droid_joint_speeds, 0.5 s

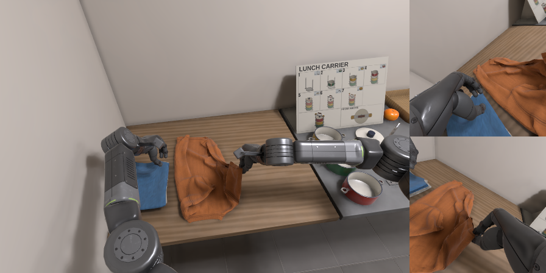R joints 93 17 -86 89 51 -78 89, 590 19 108, 4 21 -98, 98 -18 0, 0, tips 14 39 125, 22 48 125, 7 48 126, -10 43 56, -22 42 51. L joints 100 30 -94 32 121 -62 -30, 713 281 132, -7 -18 -98, -88 48 -3, 22, tips 15 -28 124, 24 -65 125, 6 -66 125, -10 -40 66, -22 -39 59. Torso joints 220. Base. Camera 137 284 764, 69 -20 -69, -32 -95 -4

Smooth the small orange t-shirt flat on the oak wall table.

[0.00, -0.02, 0.00, -0.02, 0.00, -0.01, 0.00, 1.00, 0.000, 0.000, 0.000, 0.000, 0.000, 0.000, 0.000, 0.000, 0.000, 0.000, 0.000, 0.000, 0.000, 0.000, 0.000, 0.00, 0.00, 0.00, -0.01, 0.00, 0.00, 0.00, 0.77, 0.000, 0.000, 0.000, 0.000, 0.000, 0.000, 0.000, 0.000, 0.000, 0.000, 0.000, 0.000, 0.000, 0.000, 0.000, 0.000, 0.000, 0.000, 0.000]
